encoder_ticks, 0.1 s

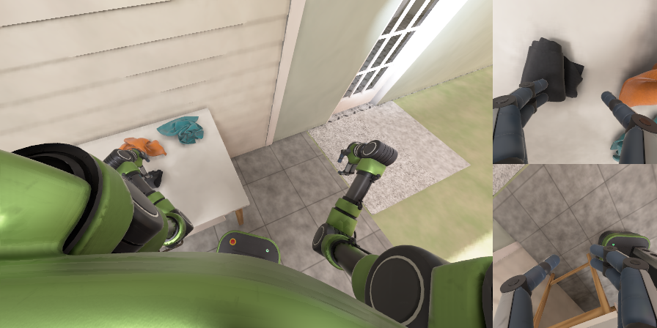R joints 19 12 107 17 -82 156, 561 -348 946, 0 0 -100, -99 -15 0, 45, tips 0 -32 145, 12 31 147, -12 31 147. L joints 59 5 102 22 -69 148, 366 612 873, 6 3 -100, 88 47 7, 80, tips 0 49 146, 12 -48 147, -12 -48 147. Torso joints 658. Base. Camera 97 16 1645, 47 11 -88, 22 -97 0
2259,2180,3265,2242,1115,3824,45,0,-32,145,12,31,147,-12,31,147,2722,2103,3208,2304,1264,3733,80,0,49,146,12,-48,147,-12,-48,147,658,0,0,2048

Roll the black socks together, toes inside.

2259,2180,3265,2242,1114,3824,45,0,-32,146,12,30,147,-12,30,147,2744,2075,3272,2330,1247,3723,81,0,49,146,12,-48,147,-12,-48,147,658,0,0,2048
